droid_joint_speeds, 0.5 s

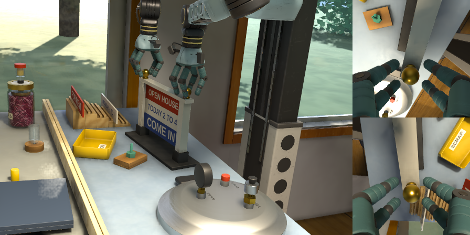R joints 60 62 -93 130 59 -77 69, 318 -194 242, 0 0 -100, 100 7 0, 35, tips 19 -26 131, 19 25 131, -19 25 131, -19 -26 131. L joints 73 34 -109 128 -119 77 -58, 276 73 243, 0 0 -100, -93 -38 0, 35, tips 19 26 131, 19 -25 131, -19 -25 131, -19 25 131. Torso joints 916. Base. Camera 825 1220 556, -39 -87 -30, -92 39 8

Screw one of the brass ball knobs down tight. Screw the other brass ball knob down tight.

[0.19, -0.01, -0.20, -0.01, 0.05, 0.07, -1.87, 0.68, 0.000, 0.000, 0.000, 0.000, 0.000, 0.000, 0.000, 0.000, 0.000, 0.000, 0.000, 0.000, -0.32, 0.07, 0.29, -0.01, -0.11, 0.19, 1.76, 0.68, 0.000, 0.000, 0.000, 0.000, 0.000, 0.000, 0.000, 0.000, 0.000, 0.000, 0.000, 0.000, 0.002, 0.000, 0.000, 0.000]
